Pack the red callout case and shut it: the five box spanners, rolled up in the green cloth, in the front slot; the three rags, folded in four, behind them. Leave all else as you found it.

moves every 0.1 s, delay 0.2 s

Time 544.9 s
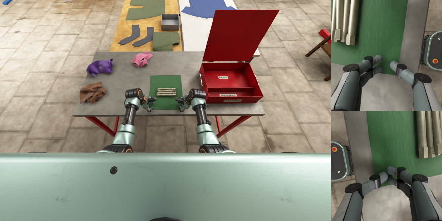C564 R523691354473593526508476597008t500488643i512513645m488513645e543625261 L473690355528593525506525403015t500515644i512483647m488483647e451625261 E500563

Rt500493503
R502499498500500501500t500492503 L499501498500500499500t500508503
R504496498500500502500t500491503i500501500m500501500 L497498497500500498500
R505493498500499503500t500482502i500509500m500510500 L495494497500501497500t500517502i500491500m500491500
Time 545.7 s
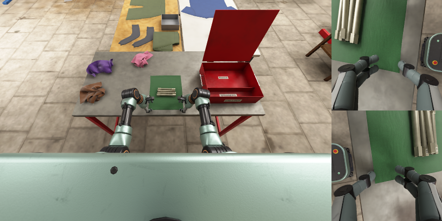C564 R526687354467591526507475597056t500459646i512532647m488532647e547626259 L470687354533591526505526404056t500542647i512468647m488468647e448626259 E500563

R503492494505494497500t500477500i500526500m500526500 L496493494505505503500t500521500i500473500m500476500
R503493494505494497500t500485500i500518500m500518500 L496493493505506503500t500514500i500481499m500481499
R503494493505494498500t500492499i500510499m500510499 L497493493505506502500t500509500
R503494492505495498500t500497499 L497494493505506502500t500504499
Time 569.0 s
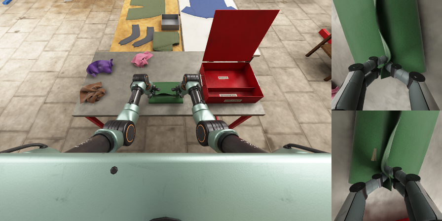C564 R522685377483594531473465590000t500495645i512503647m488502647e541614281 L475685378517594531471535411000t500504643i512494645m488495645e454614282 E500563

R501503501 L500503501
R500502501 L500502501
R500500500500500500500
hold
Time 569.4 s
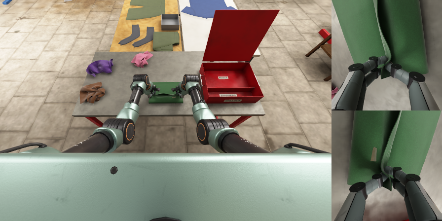C564 R522687378483594531473465590000t500495645i512503647m488502647e542613283 L475687378517594531471534411000t500504643i512494645m488495645e453613284 E500563

hold
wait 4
Rt500523486i500479489m500482490 Lt500483490i500515493
R500498499t500513492i500490493m500492494 Lt500493495i500507496m500506497
Rt500496498i500506498m500507498 Lt500507501i500495500m500493501
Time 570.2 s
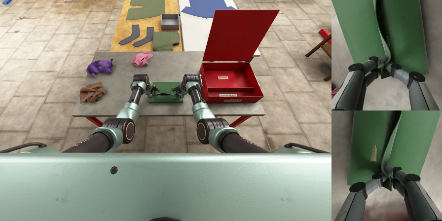C564 R522687378483594531473466590000t500495645i512503647m488502647e542613283 L475687379517594531471535411000t500504643i512494645m488495645e453613284 E500563

Rt500486500i500515499m500516500 Lt500516503i500488502m500486502
Rt500483502i500517500m500517501 Lt500517503i500486502m500485502
R500499499t500487502 Lt500511502i500491501
Rt500495501i500505501m500505501 Lt500504501m500497501
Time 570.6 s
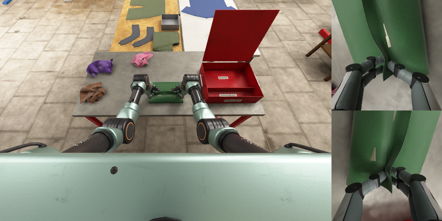C564 R522687378483594531473466590014t500484645i512515646m488515646e542613283 L475687379517594531471535411015t500517645i512484646m488484646e453613284 E500563

Rt500499500m500501500
Rt500501500 Lt500499500
Rt500504499i500498499m500497499 Lt500499500
Rt500507498i500495499m500495499
hold
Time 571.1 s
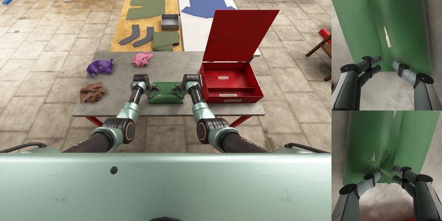C564 R522687378483594531473466590022t500480645i512520647m488519646e542613283 L475687379517594531471535411022t500520646i512481646m488481647e453613284 E500563

Rt500497501i500501501m500501501
Ri500503501m500503501
hold
Ri500501500 L499498498
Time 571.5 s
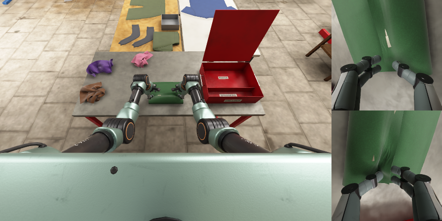C564 R522687378483594531473466590019t500481645i512518647m488517646e542613283 L475687379517594531471535411022t500520646i512481646m488481647e453613284 E500563

hold
hold
R502495500t500499500i500501500m500502500 L498495501t500502500i500499501m500499500
R503490502t500496500i500504500m500504500 L497490502t500504500i500496501m500496500
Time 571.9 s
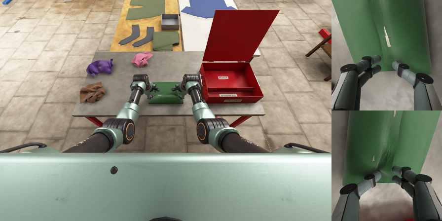C564 R522687378483594531473466590022t500480646i512519647m488519647e542613283 L474687378517594531471535411022t500520646i512481646m488481647e453613283 E500563

R505486504m500504500 L495485503i500497500
R507482504 L493483503
R508481502 L493481503
R508480500 L493480501
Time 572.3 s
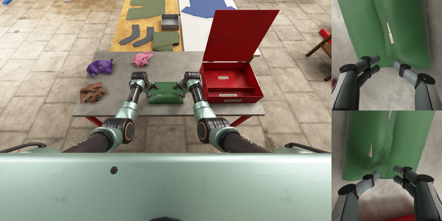C564 R524681380483594531473466590029t500476646i512522647m488522647e543613283 L472681380517594531471535411029t500524646i512478647m488478647e452613284 E500563

R508480499 L492480500
R507480499 L492480499
R506482499 L493482499
R506485499 L494485499
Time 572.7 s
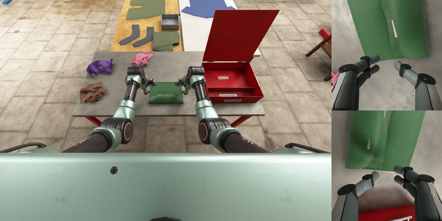C564 R527673380483594531473465590030t500476646i512523647m488523647e544614283 L469673381517594531471535411029t500524646i512477646m488477647e451614283 E500563

R505488499 L496488499
R503491499 L497491499
hold
hold
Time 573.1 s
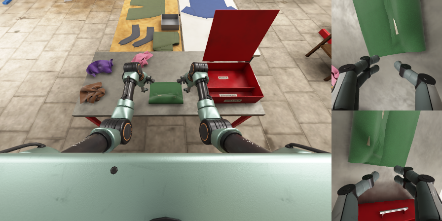C564 R529668380483594531473466590030t500476646i512523647m488523647e545614282 L467668381517594531471535411029t500524646i512477646m488477647e450614283 E500563

hold
B503500500
B513500500
R500499500 B526500500
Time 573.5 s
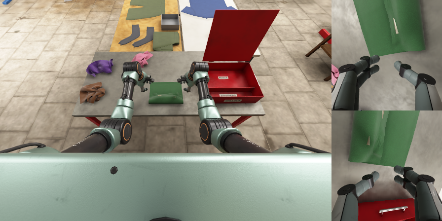C564 R529668381483594531473466590030t500476646i512523647m488523647e545614283 L467668381517594531471535411029t500524646i512477646m488477647e450614284 E500563

B538500500
B545500500
L500501503 B550500500
B549500500
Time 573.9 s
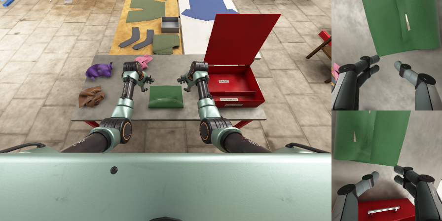C563 R529668381483594531473465590030t500476646i512523647m488523647e545614284 L467668382517594531471535411029t500524646i512477646m488477647e450614285 E500563

B542500500
B533500500
B521500500
B508500500
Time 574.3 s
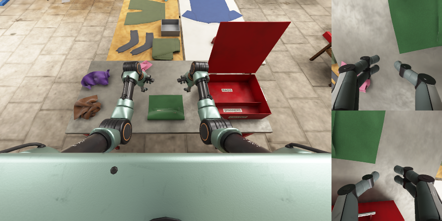C564 R529668379483594530473466590030t500476646i512523647m488523647e545614280 L467668380517594530471534410029t500524646i512477646m488477647e450614281 E500563

hold
hold
hold
hold
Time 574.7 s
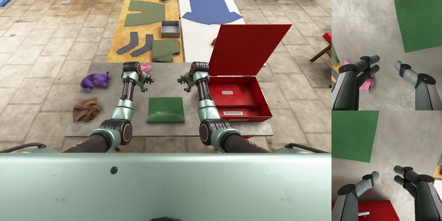C564 R529668380483594531473465590030t500476646i512523647m488523647e544614282 L467667381517594531471535411029t500524646i512477646m488477647e451614283 E500563

hold
hold
hold
hold
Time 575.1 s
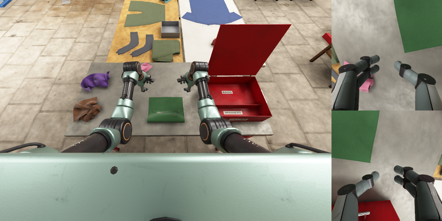C564 R529668380483594531473466590030t500476646i512523647m488523647e545614282 L467668381517594530471534411029t500524646i512477646m488477647e450614283 E500563

hold
hold
hold
hold
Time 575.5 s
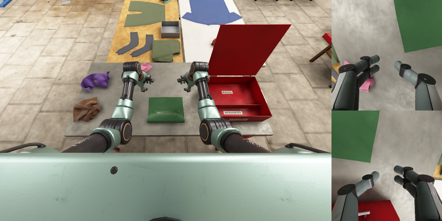C564 R529668381483594531473466590030t500476646i512523647m488523647e545614283 L467668381517594531471535411029t500524646i512477646m488477647e450614283 E500563

hold
hold
R500499496499501500500t500497500i500503500m500503500 L500498496499499500500t500503500i500497500m500497500
R500499494497501500500t500489500i500512500m500511500 L501499494497499500500t500511500i500489500m500489500
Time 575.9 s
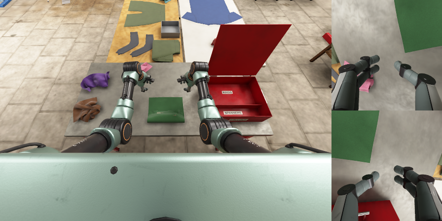C564 R529668380483594531473466590030t500476646i512523647m488523647e545614282 L467668381517594531471535411029t500524646i512477646m488477647e450614283 E500563

R499499492496502500500t500481500i500519500m500519500 L501499492496498500500t500519500i500481500m500481500
R498499490495503500500t500476500i500525500m500525500 L501499490495497500500t500524500i500475500m500476500
R498499489494503500500t500475500i500527500m500527500 L502499489494497500500t500526499i500473500m500473499
R498499489494503500500t500473499i500527499m500524499 L502499489494497500500t500527499i500474499m500475499
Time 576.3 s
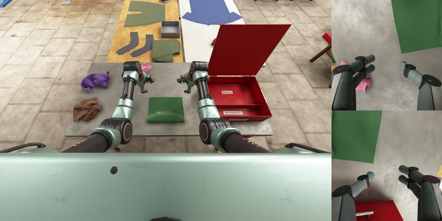C564 R529668378484595526476471593065t500458646i512541647m488541647e544614282 L467668378516595526474529408065t500542646i512460647m488460648e451614283 E500563

R498499489494503500500t500476500i500521500m500521500 L502499489494497500500t500525499i500479500m500479500
R498499489494503500500 L502499489494497500500t500515500
R498499489494503500500i500508499m500510499 L502499489494497500500i500490499m500490499
R499499489494503500500t500497499 L502500489494497500500t500503500i500495500
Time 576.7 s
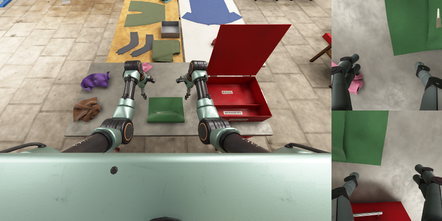C564 R528668373485597518480479596125t500427646i512570647m488569647e543613283 L468668373515597518479521405124t500573645i512431647m488431647e452614283 E500563

R499499489493503500500 L502499489494497500500t500501500i500497500
R498499489494503500500 L502499489494497500500
R498500489494503500500i500501500 L502499489494497500500
R498500488494503500500 L501500489493497500500
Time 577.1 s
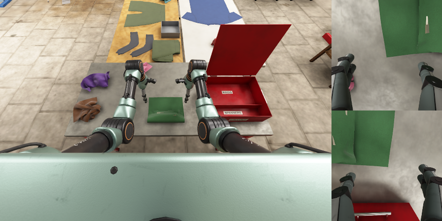C564 R527668369485598509485488598126t500425645i512573647m488573646e542613283 L469668369515598510483512402126t500575646i512426647m488426646e453613284 E500563

R498499489494503500500 L502500489494497500500
R498500489494503500500 L502500489494497500500
R498499489494503500500 L502499488494497500500
R498499489494503500500 L502499489494497500500
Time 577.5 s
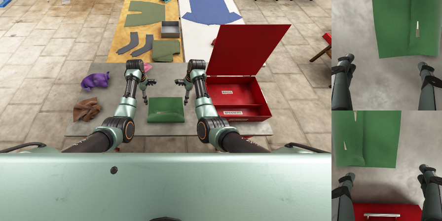C564 R527669364486599501489498599126t500424645i512574646m488574646e542613284 L470669364514599501488503401126t500575646i512426647m488426646e453613284 E500563

R499499489494503500500 L502500489494497500500
R499499489494503500500 L501499489494497500500
R499500489494503500500 L501499489494496500500
R498500489494503500500 L501500489494497500500
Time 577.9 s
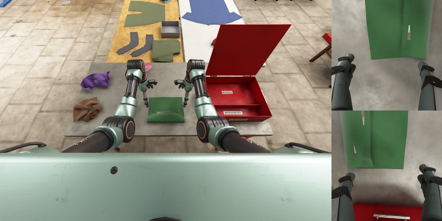C564 R526669359486599492494507600126t500424645i512574647m488574646e542612284 L470669360514599492492493401126t500575646i512426647m488426646e454612285 E500563

R498499490494503500500 L502500490494497500500
R498499491495503501500 L502499491495498500500
R499499493497502501500 L501499494497498500500
R500500495498501500500 L500500495498499500500
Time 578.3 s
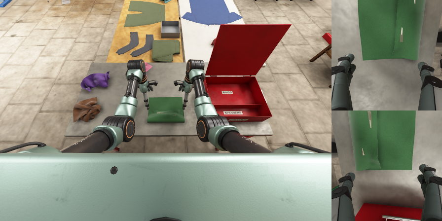C564 R525669355485598485498515599126t500424645i512574647m488574646e542612285 L471669356515598485497485401126t500575646i512426647m488426646e454612285 E500563

R500502497 L500502496
R499505498 L501505498
R499510499 L501510499
R499513499 L501513499
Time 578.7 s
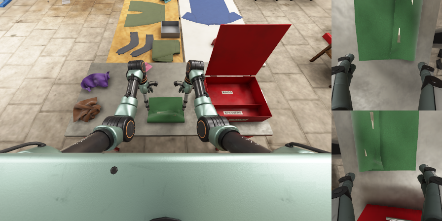C564 R525670354484597483499517599126t500424645i512574647m488574646e542612285 L471670355515597483498483401126t500575646i512426647m488426646e454612285 E500563

R499514499 L501514499
R499514499 L501513499
R499513499 L501513499
R499513498 L501513499
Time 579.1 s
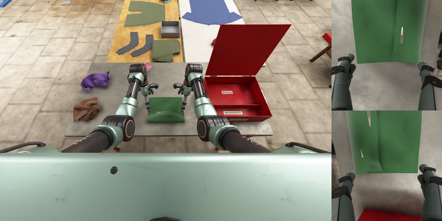C564 R524677354484597483499517599126t500424645i512574647m488574646e542612285 L472677355515597483498483401126t500575646i512426647m488426646e453612286 E500563

R499512498 L501513499
R499511498 L501511498
R499507499 L501507498
R500505499 L500504499
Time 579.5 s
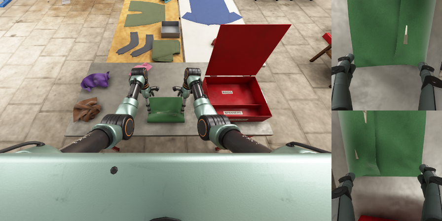C564 R524682354484597483499517599126t500424645i512574647m488574646e542611286 L472683355515597483498483401126t500575646i512426647m488426646e453611287 E500563

L500501499
hold
hold
hold
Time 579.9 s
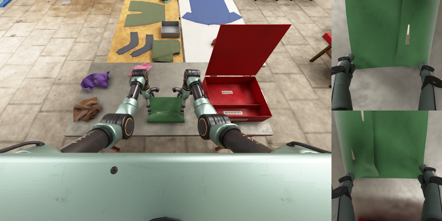C564 R524684354484597483499517599126t500424645i512574647m488574646e543611286 L472684355515597483498483401126t500575646i512426647m488426646e453611287 E500563

hold
R500501499 L500501499
R499503498 L500503499
R499504498 L500504498
R499505498 L501505498
R499505498 L501506497
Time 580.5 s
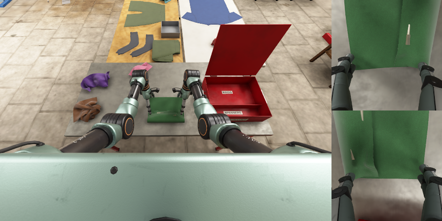C564 R524685354484597483499517599126t500424645i512574647m488574646e543611287 L473685355515597483498483401126t500575646i512426647m488426646e453610287 E500563

R500505498 L501504498
R500503498 L500503498
R500502498 L500502499
L500501498
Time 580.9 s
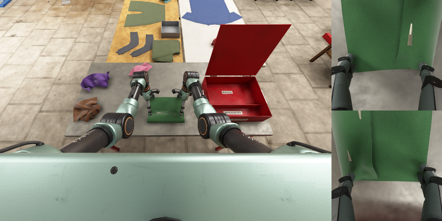C564 R523688354484597483499517599126t500424645i512574647m488574646e543610287 L473688354515597483498483401126t500575646i512426647m488426646e453610288 E500563

hold
Rm500500501
Lm500500501
Rt500501500
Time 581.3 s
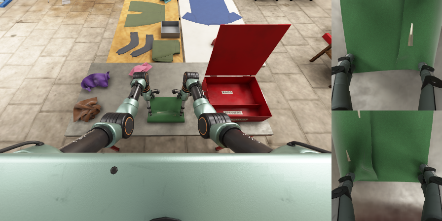C564 R523688354484597484499516599126t500424645i512574647m488574646e543610287 L473688355515598484498484401126t500575646i512426647m488426646e453610288 E500563

hold
R500501498 L500501498499500499500
R500501496 L500501496
R500500494499500501500 L500501494m500501500
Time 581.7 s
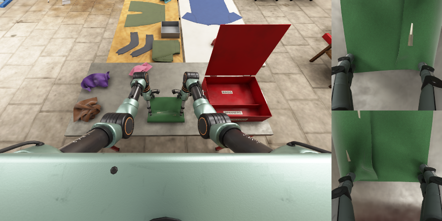C564 R523688354484597484499516599126t500425645i512574647m488574647e543610287 L473688355515598484498484401126t500575646i512426647m488425647e453610288 E500563

R500500493m500498500 L500501492499500499500
R500500492 L500500491
R500500491499500501500 L499500491498500499500m500503501
R500500491m500497501 L499500491m500504501
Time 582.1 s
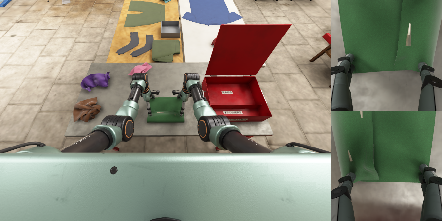C564 R523688352484597484499516599126t500425645i512574647m488576646e542612284 L473688353516597484498484401126t500575646i512426647m488424646e453613285 E500563

R501500492499500501500m500497501 L499500491499500499500
R500500492499500501500 L500500491m500504501
R500500492499500501500m500496502 L500500492499499499500
R500500492499500501500 L500500492
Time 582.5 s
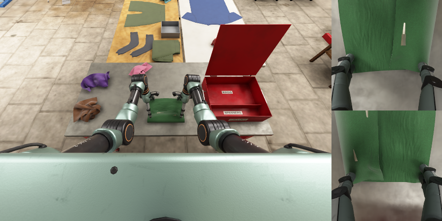C564 R523688349482597484499516599126t500425645i512574647m488575646e543615281 L473688350518597484497484401126t500575646i512426647m488426646e453615282 E500563

R500500492499500501500 L500501492499500499500m500503502
R500500492499500501500m500496502 L500500492
R500500492499500501500m500496502 L500500492499500499500
R500500493499500501500 L500501492
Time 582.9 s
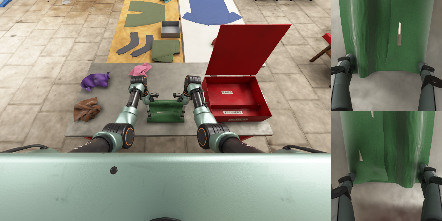C564 R523688347481597484499516599126t500425645i512574647m488575646e543617278 L473688347519597484498484401126t500575646i512426647m488425646e453617279 E500563

R501500493m500496501 L500501493499500499500
R501501494499500501500 L500501494499500499500
R500501496m500496501
L500501497
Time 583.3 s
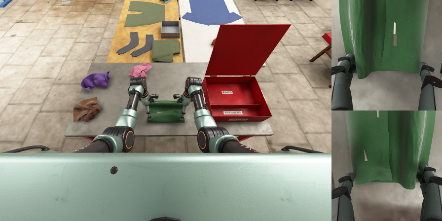C564 R523688345480597484499516599126t500425645i512574647m488573647e543618276 L473688345520597484497484401126t500575646i512426647m488425647e453618276 E500563

Rm500497501 Lm500504501
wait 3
Rt500503501i500498501 Lt500498501i500502501
R500500499t500508503i500494502m500494502 L500500499t500492503i500506502m500506502
R500500500t500503501i500498501m500498501 L500500500t500497501i500502501m500502501
R500501501t500509503i500493502m500492503 L499501501t500492503i500507502m500508503
